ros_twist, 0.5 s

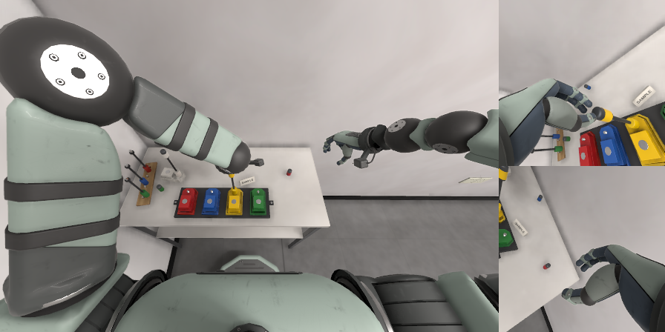R 450 -272 1131, 0 1 -100, 91 42 0, 43, tips 13 11 104, 20 67 106, 6 67 105, -8 34 55. L 455 70 1060, 1 1 -100, -94 -33 -1, 9, tips 13 -28 104, 20 -49 106, 5 -49 105, -8 -34 55. Base. Head 0 56. Camera 125 -2 1556, 56 0 -83, 0 -100 0

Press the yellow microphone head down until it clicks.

right_twist: {linear: {x: 0.000, y: 0.000, z: 0.000}, angular: {x: 0.00, y: 0.00, z: 0.00}}
right_gripper: {position: 0.044}
right_thumb: {thumb_x: 0.000, thumb_y: 0.000, thumb_z: 0.000}
right_index: {index_x: 0.000, index_y: 0.000, index_z: 0.000}
right_middle: {middle_x: 0.000, middle_y: 0.000, middle_z: 0.000}
right_ring: {ring_x: 0.000, ring_y: 0.000, ring_z: 0.000}
left_twist: {linear: {x: 0.000, y: -0.004, z: -0.024}, angular: {x: -0.02, y: 0.02, z: 0.00}}
left_gripper: {position: 0.000}
left_thumb: {thumb_x: -0.001, thumb_y: -0.007, thumb_z: 0.002}
left_index: {index_x: -0.001, index_y: 0.004, index_z: 0.001}
left_middle: {middle_x: -0.001, middle_y: 0.003, middle_z: 0.000}
left_ring: {ring_x: 0.000, ring_y: 0.000, ring_z: -0.001}
cmd_vel: {linear: {x: 0.000, y: 0.000}, angular: {z: 0.000}}
head: {pan: 0.00, tilt: 0.00}
